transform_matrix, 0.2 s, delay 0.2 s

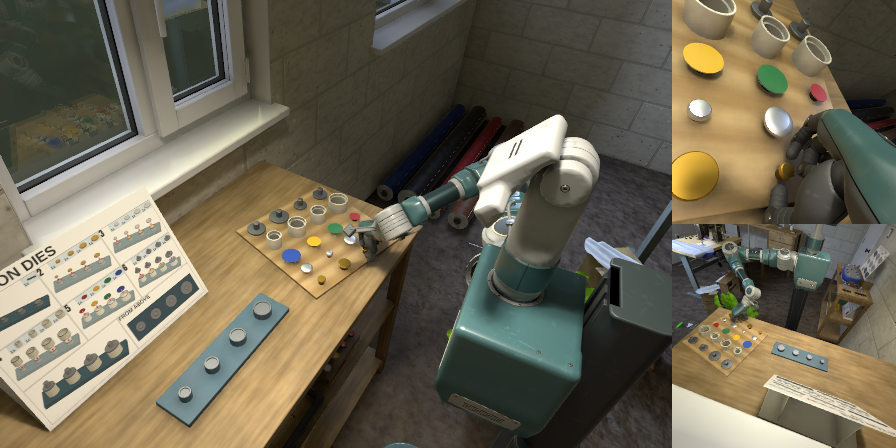R 398 -354 10, 0 1 -100, 65 -76 0, 17, tips 17 25 106, 17 70 108, 6 43 74, -10 40 66, -21 39 60. Base. Camera 118 525 889, 30 -70 -65, -90 -44 6
matrix: 0.760 0.650 0.004 0.398 0.650 -0.760 0.006 -0.354 0.007 -0.002 -1.000 0.010; gripper: 0.017; thumb: 0.017 0.025 0.106; index: 0.017 0.070 0.108; middle: 0.006 0.043 0.074; ring: -0.010 0.040 0.066; little: -0.021 0.039 0.060
base: 0.000 0.000 0.000

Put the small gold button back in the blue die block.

matrix: 0.760 0.650 0.005 0.398 0.650 -0.760 0.005 -0.356 0.007 -0.001 -1.000 0.018; gripper: 0.009; thumb: 0.017 0.029 0.106; index: 0.018 0.062 0.108; middle: 0.006 0.043 0.075
